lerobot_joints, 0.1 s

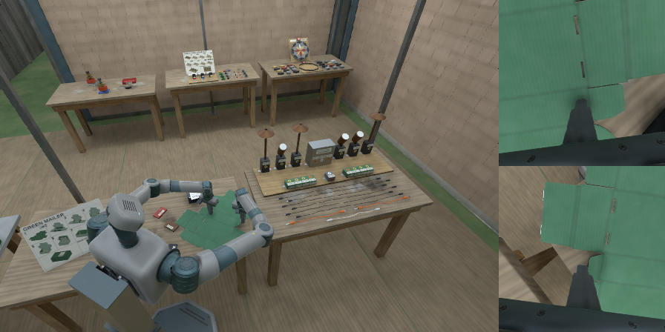R joints 72 26 -84 78 74 -85 52, 685 -159 72, 0 -1 -100, 0 100 -1, 0. L joints 71 19 -92 71 75 -77 54, 685 107 15, 0 1 -100, 0 100 1, 0. Torso joints 783. Base. Camera -248 -691 1474, 68 35 -65, 45 -89 -1
{"right_j1.pos": 71.5, "right_j2.pos": 26.0, "right_j3.pos": -84.1, "right_j4.pos": 77.7, "right_j5.pos": 73.8, "right_j6.pos": -84.5, "right_j7.pos": 51.9, "right_grip.pos": 0, "left_j1.pos": 70.8, "left_j2.pos": 19.2, "left_j3.pos": -91.6, "left_j4.pos": 70.7, "left_j5.pos": 74.6, "left_j6.pos": -76.7, "left_j7.pos": 53.7, "left_grip.pos": 0, "t1.pos": 783.4, "forward.pos": 0.0, "left.pos": 0.0, "turn_left.pos": 0.0}

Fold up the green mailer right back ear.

{"right_j1.pos": 72.1, "right_j2.pos": 22.3, "right_j3.pos": -84.3, "right_j4.pos": 76.3, "right_j5.pos": 74.8, "right_j6.pos": -83.7, "right_j7.pos": 54.0, "right_grip.pos": 0, "left_j1.pos": 70.5, "left_j2.pos": 19.1, "left_j3.pos": -91.7, "left_j4.pos": 70.4, "left_j5.pos": 74.6, "left_j6.pos": -76.4, "left_j7.pos": 53.5, "left_grip.pos": 0, "t1.pos": 781.7, "forward.pos": 0.1, "left.pos": 0.2, "turn_left.pos": 0.0}
